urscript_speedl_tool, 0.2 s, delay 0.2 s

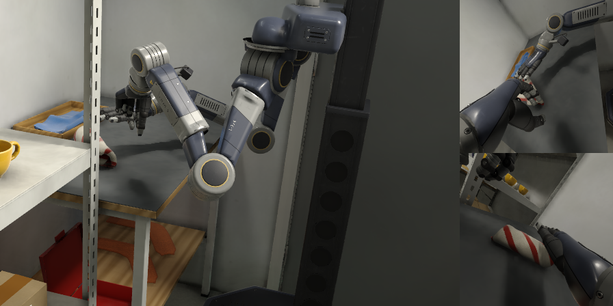R -285 525 1479, -39 86 -32, -74 -50 -44, 28, tips 55 104 74, 26 141 100, 4 153 102, -18 145 97, -40 123 85. L -195 426 1305, -2 100 4, 42 5 -90, 28, tips 15 -25 125, 24 -69 125, 6 -68 125, -10 -40 66, -22 -39 59. Base. Camera 569, 3 34 94, 99 -10 0

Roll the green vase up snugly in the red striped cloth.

speedl(in_tool([-0.003, -0.020, 0.115, 0.00, 0.00, 0.00]), a=5) # right
rq_move(180) # right
set_thumb([0.000, 0.000, 0.000]) # right
set_index([0.000, 0.000, 0.000]) # right
set_middle([0.000, 0.000, 0.000]) # right
set_ring([0.000, 0.000, 0.000]) # right
set_little([0.000, 0.000, 0.000]) # right
speedl(in_tool([0.000, 0.000, 0.000, 0.00, 0.00, 0.00]), a=5) # left
rq_move(180) # left
set_thumb([0.000, 0.000, 0.000]) # left
set_index([0.000, 0.000, 0.000]) # left
set_middle([0.000, 0.000, 0.000]) # left
set_ring([0.000, 0.000, 0.000]) # left
set_little([0.000, 0.000, 0.000]) # left
set_base([0.000, 0.000, 0.00])
